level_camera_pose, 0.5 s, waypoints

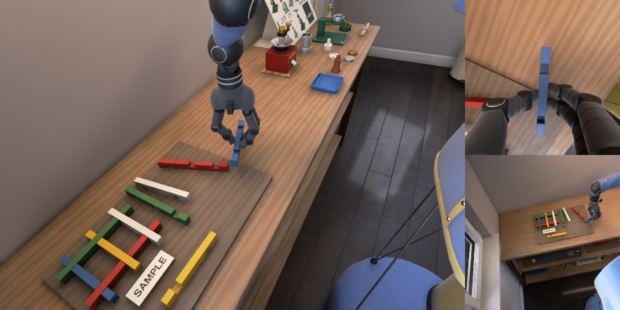R -33 506 565, 2 100 0, 99 -2 -13, 10, tips 0 -16 176, 15 16 178, -15 16 178. Camera 590, -7 71 70, 100 9 0
R492627391502600500599498487010t500500500i500500500m500500500

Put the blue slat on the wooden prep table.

R486633419503600502599497515000t500516492i500486494m500486494
